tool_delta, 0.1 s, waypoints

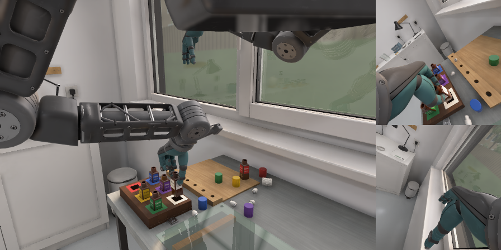R 6 11 1035, 0 100 0, -27 0 96, 96, tips 15 -12 123, 21 106 124, 4 106 125, -13 107 122. L -45 334 635, 0 100 0, 58 0 -81, 11, tips 15 -27 124, 15 -63 125, 7 -45 63, -11 -43 56. Camera 432, -1 27 96, 100 3 0

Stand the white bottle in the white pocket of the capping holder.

R500500500 L500500504500500499489t501486496i502514496m500500501r500500500
